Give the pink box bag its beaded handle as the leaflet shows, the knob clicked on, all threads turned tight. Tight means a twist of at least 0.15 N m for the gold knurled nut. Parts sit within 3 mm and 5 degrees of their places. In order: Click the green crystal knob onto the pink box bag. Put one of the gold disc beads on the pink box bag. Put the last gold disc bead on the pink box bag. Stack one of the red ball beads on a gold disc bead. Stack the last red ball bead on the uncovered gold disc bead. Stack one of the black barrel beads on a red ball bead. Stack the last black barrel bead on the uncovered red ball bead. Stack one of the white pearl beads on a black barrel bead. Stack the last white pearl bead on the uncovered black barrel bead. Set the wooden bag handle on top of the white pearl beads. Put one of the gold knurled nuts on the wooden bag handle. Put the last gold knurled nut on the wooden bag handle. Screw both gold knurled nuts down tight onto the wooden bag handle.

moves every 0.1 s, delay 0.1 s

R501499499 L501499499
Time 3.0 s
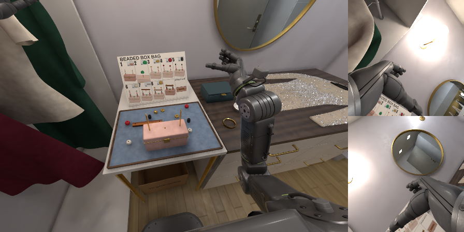C545 R534533349422483560562482576081t513490603i518589604m503590605r489590602l476588586e573614282 L429492336581493558557528423080t513510603i518411604m503411605r489410602l476412586e384567261

B501495500
B504482500
B508466500
R507502501 B511455500
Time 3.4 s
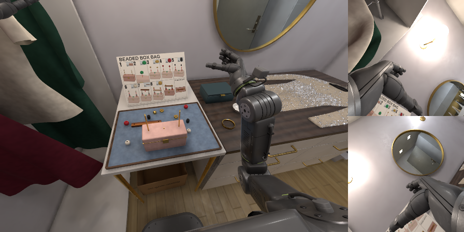C545 R535532349422484560562481576081t513490603i518589604m503590605r489590602l476588586e576614283 L429492337581492558558528423080t513510603i518411604m503411605r489410602l476412586e386567263

L509499502 B511452500
B510457500
B507470500
B503487500
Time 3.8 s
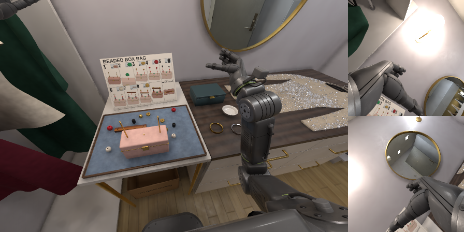C545 R534533349422483560562483576081t513490603i518589604m503590605r489590602l476588586e571614281 L429492336581493558557529423080t513510603i518411604m503411605r489410602l476412586e381567260

hold
hold
hold
hold
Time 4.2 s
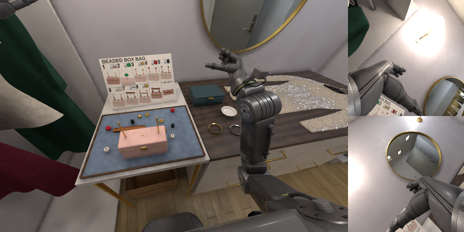C545 R535533349422484560562482576081t513490603i518589604m503590605r489590602l476588586e574614282 L429492336581492558558528423080t513510603i518411604m503411605r489410602l476412586e384567262

hold
hold
hold
hold
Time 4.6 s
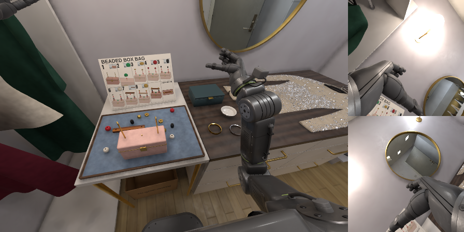C545 R534533349422484560562482576081t513490603i518589604m503590605r489590602l476588586e573614281 L429492336581493558557528423080t513510603i518411604m503411605r489410602l476412586e383567261

R500497499 L500497499
R501492499e500492500 L501492499e501493501
R501484499e500484500 L502484499e500485501
R501476499e500476500 L501475498e500477501
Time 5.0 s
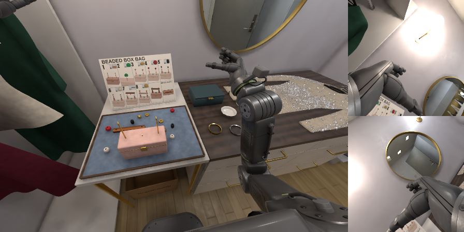C545 R534533349422484560562482576081t513490603i518589604m503590605r489590602l476588586e573614282 L429492336581493558557528423080t513510603i518411604m503411605r489410602l476412586e384567261

R501469498e499471504 L501469498e501471502
R501468499e499470505 L500468498e501470503
R501470499e499472503 L501470499e501472502
R501472499e500473502 L501471499e501473501
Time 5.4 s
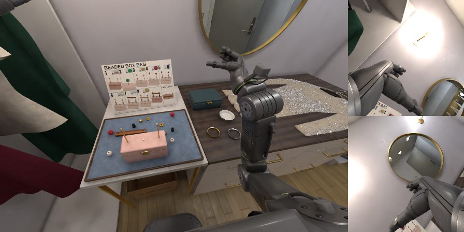C545 R534531349422484560562482576081t513490603i518589604m503590605r489590602l476588586e573613283 L429491336581493558557528423080t513510603i518411604m503411605r489410602l476412586e384566262

R500474499e500475500 L501474499e500475500
R500474498e500474500 L501474499e500475500
R500474499e500475500 L501474499e500475500
R501474499e500475499 L501474498e501475501
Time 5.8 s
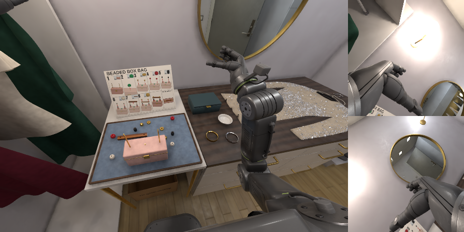C545 R534531349422484560562482576081t513490603i518589604m503590605r489590602l476588586e573613283 L429490336581493558557528423080t513510603i518411604m503411605r489410602l476412586e384566262

R501474499e499474500 L501474498e501475501
R501476499e499476497 L501476498e500477499
R501481498e500480493 L500481499e499480497
L500489499
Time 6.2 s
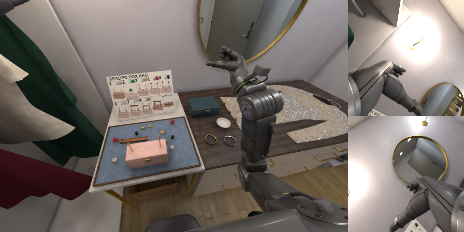C545 R534532349422484560562482576081t513490603i518589604m503590605r489590602l476588586e573614282 L429491336581493558557528423080t513510603i518411604m503411605r489410602l476412586e384566262

hold
hold
hold
hold
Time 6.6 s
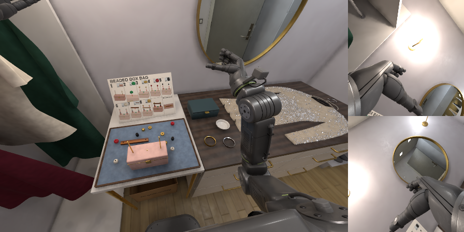C545 R534533349422484560562482576081t513490603i518589604m503590605r489590602l476588586e573614281 L429492336581493558557528423080t513510603i518411604m503411605r489410602l476412586e384567261

hold
hold
Ri499500500m500494500r500499500
Ri497500500m500472495r500483501l501493503
Ri496500500m501453477r501456489l503469505
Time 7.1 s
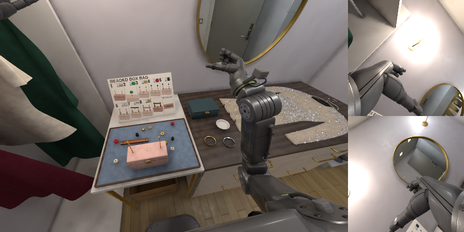C545 R534533349422484560562482576081t513490603i517589604m503585605r489589602l476588586e573614281 L429492336581493558557528423080t513510603i518411604m503411605r489410602l476412586e384567261

Ri496500500m502458464r502448464l506449488
Rm502478467r502466456l505456464
Rm501493482r501488469l504479461
Rm500497493r501499487l500498477
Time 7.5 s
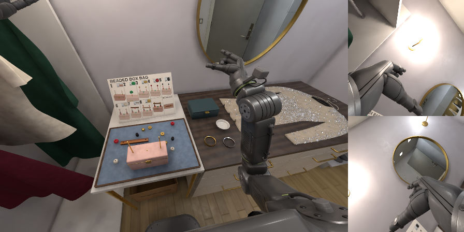C545 R534533349422484560562482576061t513490603i513589604m505537568r491534564l483532564e573614281 L429492336581493558557528423080t513510603i518411604m503411605r489410602l476412586e384567261

Rm500500496r500500496l500501493
Rr500501497l500500498
Li499500500m500506500r500501500
Rm500500499r500500499 Li498500500m500528495r500517501l501507503
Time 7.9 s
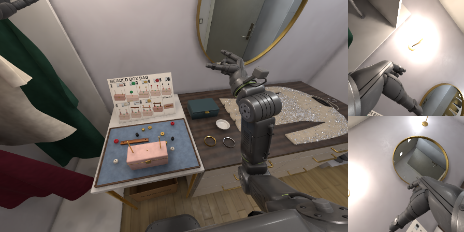C545 R534533349422484560562482576061t513489603i513589604m505537563r492534556l482533551e573614281 L429492336581493558557528423080t513510603i518411604m503411605r489410602l476412586e384567261

Li496500500m501547477r501544490l503531505
Li496500500m502542464r502552464l506551488
Lm502522468r502535457l505544464
Lm501507482r501511467l504521461
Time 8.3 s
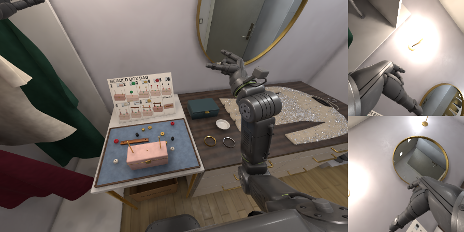C545 R534533349422484560562482576061t513489603i513589604m505537562r492534556l482533550e573614281 L429492336581493558557528423062t513510603i513411604m505461576r491463579l479458583e384567261

Lm500502493l500502477
Lm500500495r500500496l500499493
R500500499t500503501i500493502 L501501498t500498501i500503501r500500498l500500498
R500506499500498499500t500508501i500487501 L501507498500501501500t500492501i500508501m500500498
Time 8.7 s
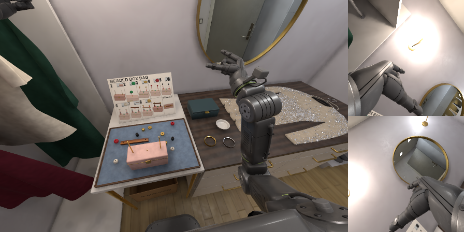C545 R534533349422484560562482576061t513489603i513589604m505537562r492534556l482533550e573614281 L429492336581493558557528423060t513510603i513413604m505463563r491466557l482467551e384567261

R499515500499496497500t500511501i500485501 L500517498499501503500t500489501i500512501
R497530501498492493500t500512500i500489500 L499534497497503506500t500489501i500510500
R495542502497489490500t500511500i500489500 L499549497495505509500
R494547503497485487500t500512500i500495500 L500561497494507512500t500495499i500506499
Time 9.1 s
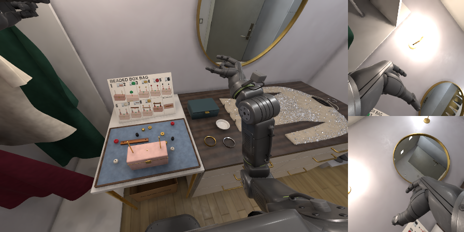C545 R533539349418488556557480580039t513503605i513572605m505537562r492534556l482533550e579616274 L428500336582497557555529422041t513498606i513426606m505464562r491466556l482467550e381571255

R494547503496484486500t500506500i500496500e552485471 L502565498493508514500t500496498i500508499
R494544504496483486500t500503500i500498500 L505566499492508516500t500492499i500504500
R494541504496483486500t500503500 L508566501491509518500t500498500
R493538505496482486500i500496500 L512564503491510519500t500496500i500506500m500500499r500500499l501500499
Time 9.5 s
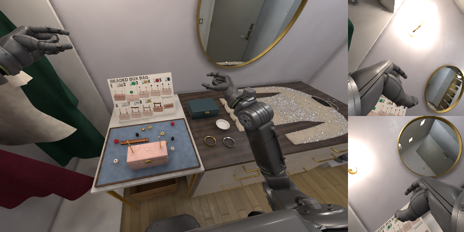C545 R530556350408504539537476590028t513511605i513566606m505537562r492534556l482533550e596610266 L429523336586515549543530415031t513491604i513432605m505464562r491466556l482467550e378576244

R493537505496482485500t500508499i500491499m500500498r500500498l501500498 L515563504490511519500t500499500i500502500m501500500r501500500l501500500
R492536506495483485500t500501500i500499500m500500501r500501500l501500500 L516562504490511519500t500496500i500501500m500500501r501500500
R493535506495483485500i500503500m500500501r500500501 L516561502490510520500i500502500m500500501r500500501
R492534507495483485500r500500501l500500501 L513560499490510520500t500493499i500508499m500500498r499500499l500500499
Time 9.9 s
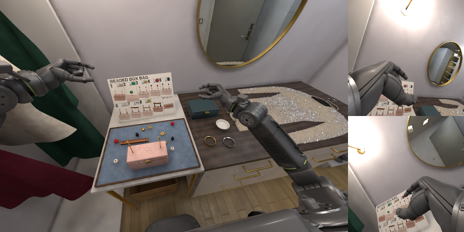C545 R527570352404522519514476596021t513515604i513562605m505536562r492534555l483533550e611593268 L434545337585539535525528407027t513489605i513435605m505464563r492466555l483467550e378578243

R493534507496483485500 L509560496490510520500t500499500i500501500m500500499r499500500l499500500
R491533507496483485500 L504561496490511520500i500497500l499500500
R489534507496483485500 L500563496490511520500t500501500m500500501l500500501
R487534507496483485500 L497565500491511519500l501500500
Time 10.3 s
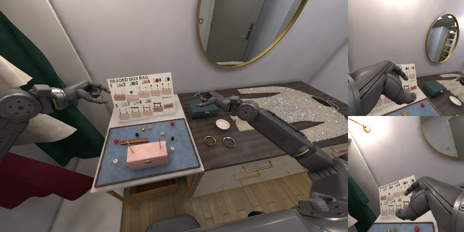C545 R525582354408539499491481598025t513513605i513565605m505537563r492534556l482533550e611587275 L437567336577562519508520402024t513487604i513436605m505464562r491466555l481467550e379580243

R486536507496482485500 L495566503491510519500
R485539506497482485500 L494566507491509518500
R485542505497482485500 L493565509492508517500
R485546504497484486500 L493564510493507515500
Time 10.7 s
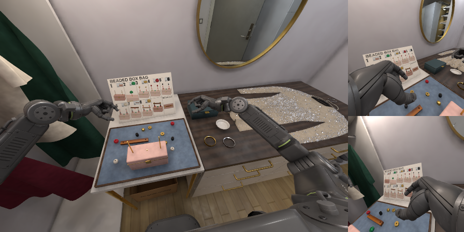C545 R520596356418553478467489594025t513513605i513565605m505537563r492534556l482533550e602592283 L435591337563578503493509401024t513486604i513435605m505464562r491466556l482467550e382584246

R486547503496485487500 L493561510494506513500
R488540502497488489500 L494550508495505509500
R492530501498492492500 L495536506497503506500
R496517500 L497519503
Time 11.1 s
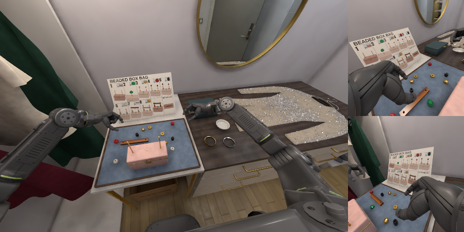C545 R516611357432563462451499587025t513513605i513565605m505537563r492534556l482533550e594594289 L432611340551585493485501401024t513486604i513435605m505464562r491466556l482467550e386588249

L499507500500500502500
hold
hold
hold
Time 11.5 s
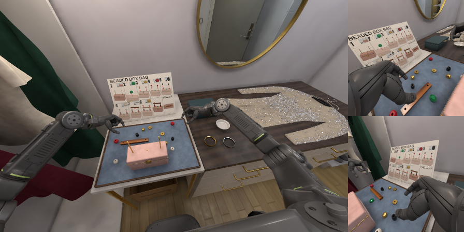C545 R515615357434564461449500586025t513513605i513565605m505537563r492534556l482533550e593595289 L431614341549587492484500401024t513486604i513435605m505464562r491466556l482467550e386589250

hold
hold
R500499499
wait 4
R500499498 L501499498
hold
hold
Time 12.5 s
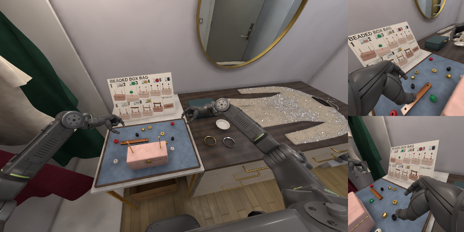C545 R515615357434564461449500586025t513513605i513565605m505537563r492534556l482533550e593595289 L431614340549587492484500401024t513486604i513435605m505464562r491466556l482467550e386589249

R501499499
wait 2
L503503498501503501500
L507507497502505503500
L512514496504510505500
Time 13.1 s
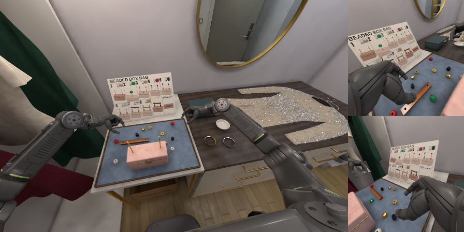C545 R515614357434564461449500586025t513513605i513565605m505537563r492534556l482533550e593595289 L432615340549587491483500402024t513486604i513435605m505464562r491466556l482467550e386589250

L516517494505514507500
L518518492506517509500
L518517491506518509500
L517516491507519510500e505502506
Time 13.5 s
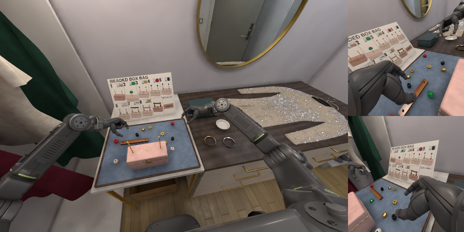C545 R515614357434564461449500586025t513513605i513565605m505537563r492534556l482533550e593595289 L437621339540591490467504406024t513486604i513435605m505464562r491466556l482467550e388591251

L515516492507519510500
L514516494507519510500
L514516495507519510500
L514517496507519510500
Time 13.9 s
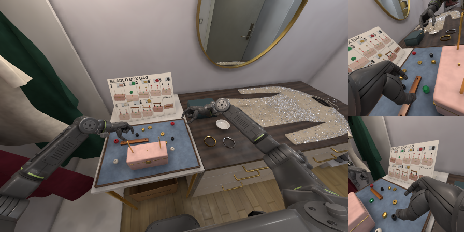C545 R515615357434564461449500586025t513513605i513565605m505537563r492534556l482533550e593595289 L441627336526596490446506416024t513486604i513435605m505464562r491466556l482467550e390592253

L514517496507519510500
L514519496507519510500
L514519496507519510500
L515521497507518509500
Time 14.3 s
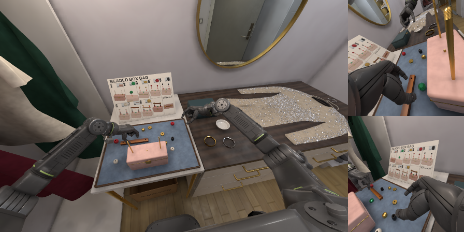C545 R515615357434564461449500586025t513513605i513565605m505537563r492534556l482533550e593595289 L446633335512599493428504431024t513486604i513435605m505464562r491466556l482467550e393594256

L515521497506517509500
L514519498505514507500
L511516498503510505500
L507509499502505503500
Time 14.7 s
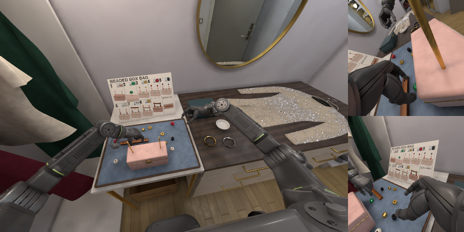C545 R515615357434564461449500586025t513513605i513565605m505537563r492534556l482533550e593595289 L450641335502600499416501446024t513486604i513435605m505464562r491466556l482467550e396596259

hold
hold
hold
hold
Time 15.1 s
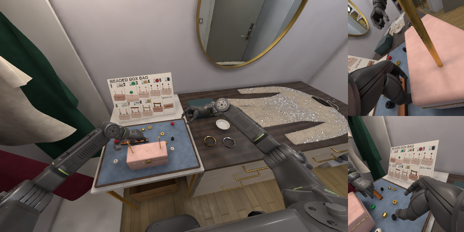C545 R515615357434564461449500586025t513513605i513565605m505537563r492534556l482533550e593595289 L451642335500600500414500449024t513486604i513435605m505464562r491466556l482467550e397597259

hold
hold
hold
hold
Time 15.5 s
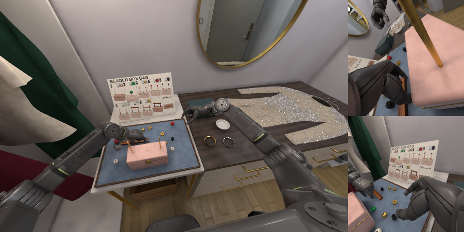C545 R515615357434564461449500586025t513513605i513565605m505537563r492534556l482533550e593595289 L451642335500600500414500449024t513486604i513435605m505464562r491466556l482467550e397597259

L502496501499503499500
L505493504499506499500
L511491506497510499500
R500499499 L517493507496515499500
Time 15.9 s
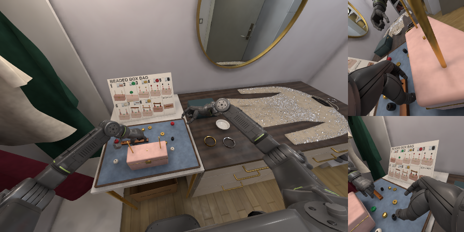C545 R515615357434564461449500586025t513513605i513565605m505537563r492534556l482533550e593595289 L453641336501600498411500454024t513486604i513435605m505464562r491466556l482467550e399596262

L521497504494518498500
L524501500494520498500e522494527
L524504495494520498500e519491525
L523505493495519498500e517489524
